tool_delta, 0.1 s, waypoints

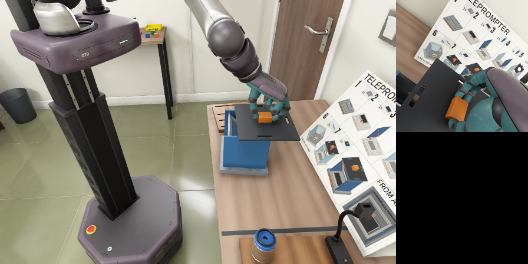R 167 377 530, 0 100 0, 100 0 -4, 30, tips 15 23 124, 23 68 125, 6 68 125, -10 42 56, -22 42 50. Base. Camera 592, -2 63 78, 100 4 0

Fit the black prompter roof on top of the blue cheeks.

R549468510501500502486t503525492i498486496m499488496r500500500l500500500 B500500500
